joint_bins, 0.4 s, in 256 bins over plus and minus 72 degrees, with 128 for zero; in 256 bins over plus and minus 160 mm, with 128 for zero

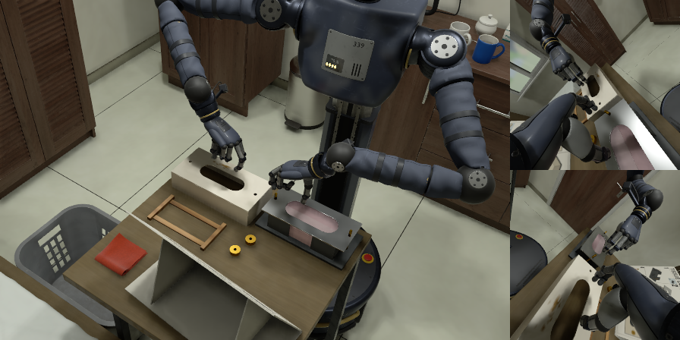R joints 22 84 -58 130 88 -33 -54, 322 -239 915, 15 1 -99, 12 99 3, 67, tips 15 6 124, 24 87 125, 6 88 125, -10 40 66, -21 39 60. L joints 53 34 -85 119 61 -49 -19, 346 -29 913, 11 -9 -99, 13 99 -8, 74, tips 15 -2 124, 24 -91 126, 6 -91 125, -10 -41 66, -22 -39 60. Torso joints 778. Base. Camera 1347 292 1974, -67 -29 -69, -44 90 5

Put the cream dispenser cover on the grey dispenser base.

125 139 129 103 178 113 78 178 128 128 128 128 128 128 128 128 128 128 128 128 128 128 128 130 93 126 101 130 116 139 196 128 128 128 128 128 128 128 128 128 128 128 128 128 128 128 128 128 128 128
